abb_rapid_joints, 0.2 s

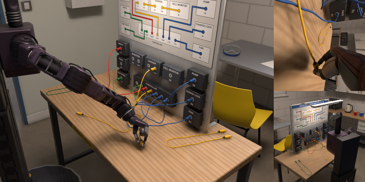R joints 75 60 -119 86 23 -63 67, 484 -467 840, -18 -61 -77, 97 -25 -3, 2, tips 12 28 104, 13 48 105, 6 37 54, -8 33 49, -18 34 44. Torso joints 712. Base. Camera 105 -1334 1568, 34 83 -45, 93 -38 0
MoveAbsJ [75.4,59.7,-118.7,85.7,23.3,-62.6,67.2], vmax, fine, tool0;
g_MoveTo 2.2;
Set_thumb [12.4,27.6,104.0];
Set_index [13.4,48.0,105.0];
Set_middle [5.8,36.9,54.4];
Set_ring [-8.3,33.5,49.2];
Set_little [-18.0,34.1,44.3];
Set_torso [712.2];
Set_base [0.0,0.0,0.0];

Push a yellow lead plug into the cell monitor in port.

MoveAbsJ [85.9,62.5,-121.1,90.7,34.5,-64.0,51.5], vmax, fine, tool0;
g_MoveTo 0.0;
Set_thumb [15.9,49.9,94.8];
Set_index [17.6,27.0,95.2];
Set_middle [5.7,37.3,53.6];
Set_ring [-8.3,33.9,48.6];
Set_little [-17.6,33.6,43.0];
Set_base [0.3,0.0,0.0];
